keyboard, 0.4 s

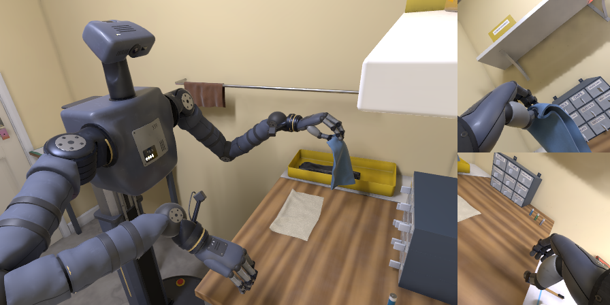R -22 553 460, 18 98 10, 92 -13 -37, 34, tips 15 23 124, 21 71 125, 4 71 125, -12 72 121, -28 74 109. L 321 377 811, 67 57 -48, -46 82 33, 0, tips 15 -47 121, 22 -60 126, 4 -58 126, -12 -51 121, -27 -54 109. Base. Camera 768, -4 44 90, 100 8 0

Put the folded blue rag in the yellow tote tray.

L> d41 w43 k1 q9 l2
